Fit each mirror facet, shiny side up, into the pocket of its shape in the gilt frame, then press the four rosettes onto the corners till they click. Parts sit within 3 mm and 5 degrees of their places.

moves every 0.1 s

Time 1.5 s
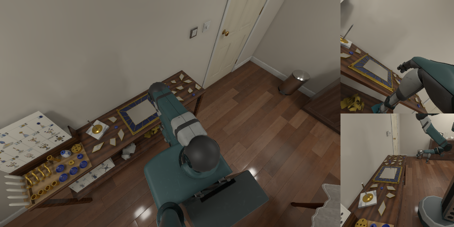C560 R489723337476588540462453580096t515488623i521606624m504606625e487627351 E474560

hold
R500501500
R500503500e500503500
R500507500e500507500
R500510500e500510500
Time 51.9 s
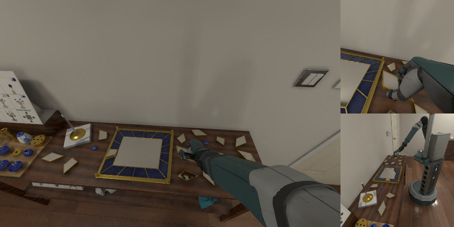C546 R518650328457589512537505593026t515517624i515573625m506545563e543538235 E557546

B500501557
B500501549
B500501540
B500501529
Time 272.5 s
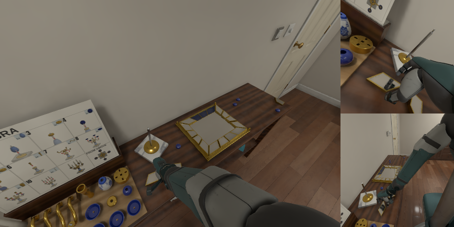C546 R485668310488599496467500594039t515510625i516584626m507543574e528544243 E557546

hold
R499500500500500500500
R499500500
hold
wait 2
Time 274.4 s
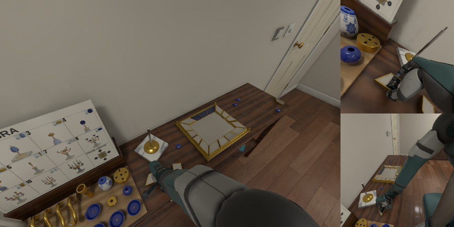C546 R480674309488599495464500593028t515516625i515574626m507543574e524547247 E557546

Rt500509498i500491498m500500497
R500500500501498499500t501511498i501489498
R499500499502495497500m500500497
R499500499503491494500t500511499i501489498m500500497
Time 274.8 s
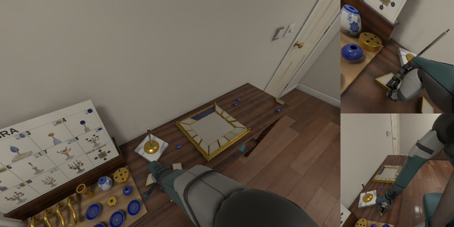C546 R480675309491600497459499591026t516517624i515573625m507543571e524547247 E557546

R498500499504488492500i501489498m500500497
R498500499505486491500m500500497
R498500499505485491500
R498500498506485491500m500500497
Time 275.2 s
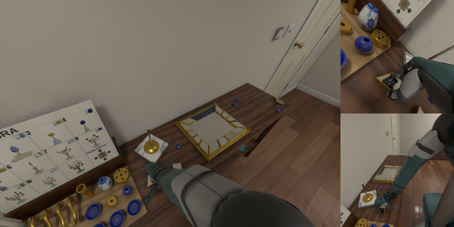C546 R480675309504600504440500580026t515517624i515573625m507543568e523547247 E557546

R498500498507484492500
R498500497508484492500m500500497
R499501497508485492500
R499501498508485492500
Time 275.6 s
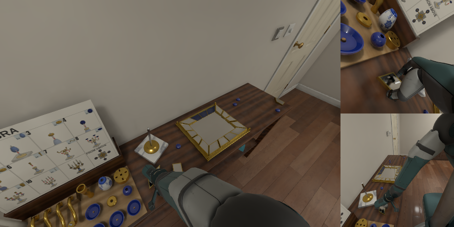C546 R480675309514597517423500564026t515517624i515573625m507543565e522547246 E557546

R499500498509485493500m500501498
R499499497510486494500
R500497497510487494500
R501489499507491496500
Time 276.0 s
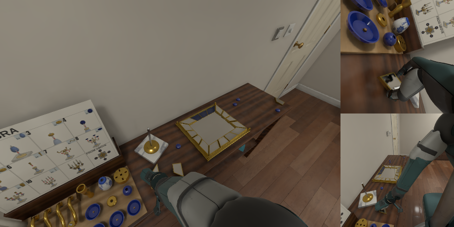C546 R480673308518592534412500547027t515517624i515573625m507544563e522547245 E557546

R504482500504495497500
R513480503501501499500
R524481507498508501500
R535485510496513503500
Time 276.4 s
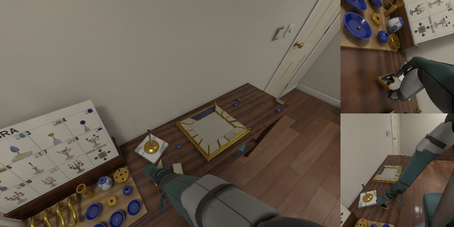C546 R487665310520592533415500552027t515517624i515573625m507544563e527543240 E557546

R544490512495516503500
R548492514495518503500
R548493515495518503500
R549493515495518503500
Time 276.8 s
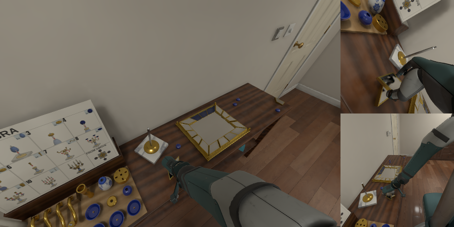C546 R503663314522595522429500570027t515517624i515573625m507544563e535540238 E557546

R549494514495519503500
R550494514496519503500
R550493515496519503500
R550493514496519503500
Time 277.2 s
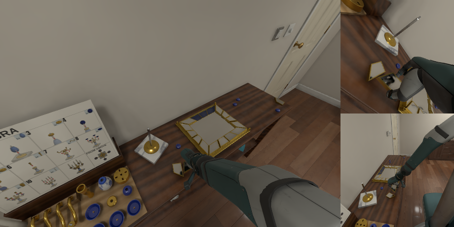C546 R526660320521598508453503588027t515517624i515573625m507544563e542539237 E557546

R548494513496518503500
R542497512497515503500
R534501509498512502500
R523503505499508501500
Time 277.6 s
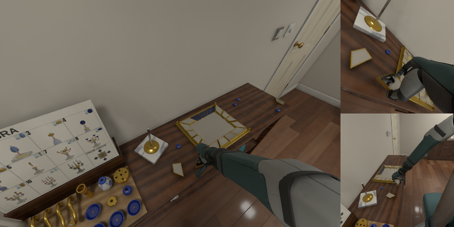C546 R540659324517598500471505595027t515517624i515573625m507544563e546539239 E557546

R512503503
R505502501
R503501500
hold
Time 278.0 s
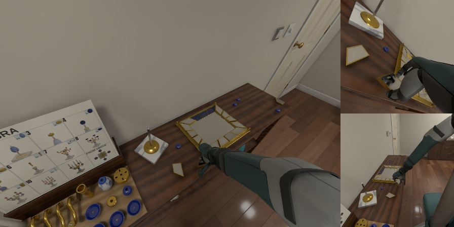C546 R543660324517599499474505596027t515517624i515573625m507544563e547540240 E557546

hold
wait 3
B502500500
B508500500
B517500500
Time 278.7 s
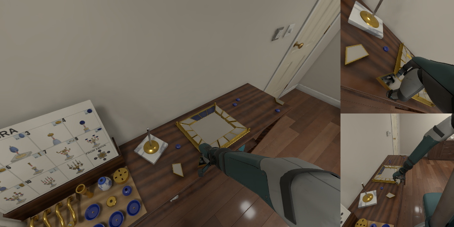C546 R543660324517598499474505596027t515517624i515573625m507544563e548540241 E557546

B527500501
B536500501
B543500501
B550500501
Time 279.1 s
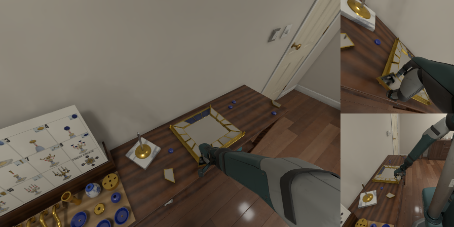C546 R543660324517598499474505596027t515517624i515573625m507544563e547540240 E557546

B557500501
B562500501
B565500502
B569500502
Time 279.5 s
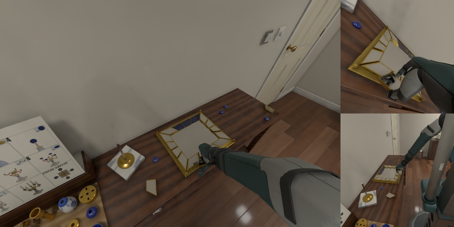C546 R543660324517598499474505596027t515517624i515573625m507544563e547540240 E557546

B570500502
B570500501
B569500501
Rt499511498m500501500 B566500501
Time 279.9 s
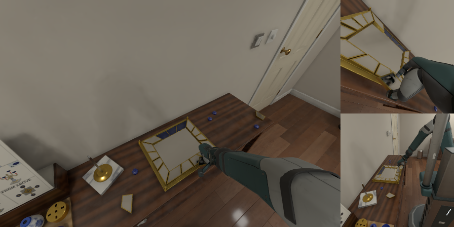C546 R543660324517598499474505596027t515517624i515573625m507544563e547540240 E557546

B562500501
B558500501
B552500501
B545500501
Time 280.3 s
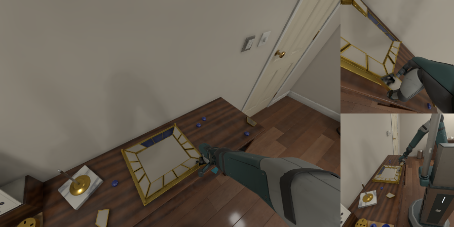C546 R543660324517599499474505596027t513517624i515573625m507545563e547540240 E557546

B538500501
B529500501
B520500501
B510500500
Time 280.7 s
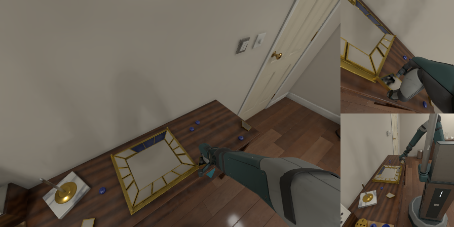C546 R543660324517599499474505596027t513517624i515573625m507545563e547540240 E557546

B503500502
Rt502511499 B500500510
B499500521
R500500500 B499500533
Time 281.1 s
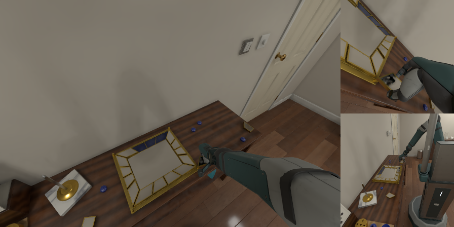C546 R543660324517599499474505596027t514517624i515573625m507545563e546540240 E557546

B500500544
R499499500 B500500554
B500500562
B500500568
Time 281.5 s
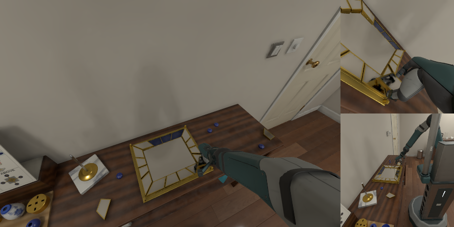C546 R542660324517599499473505596027t515517624i515573625m507545563e546540240 E557546

B500500573
R500500500 B500500577
B500500579
B500500579
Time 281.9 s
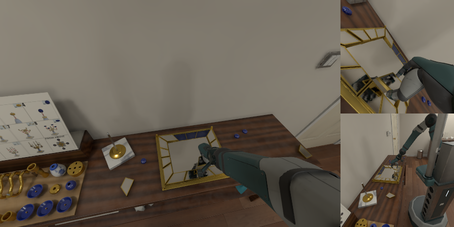C546 R542660324517599499473505596027t515517624i515573625m507545563e546540241 E557546

B500500578
B500500574
B500500569
B500500562
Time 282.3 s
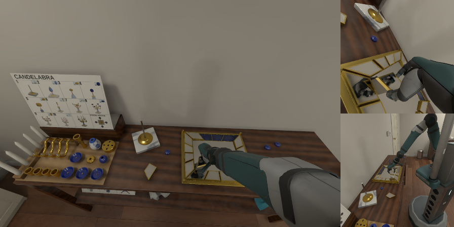C546 R542660324517599499473505596027t515517624i515573625m507545563e547540240 E557546

B500500554
B500500545
B500500535
B500500524
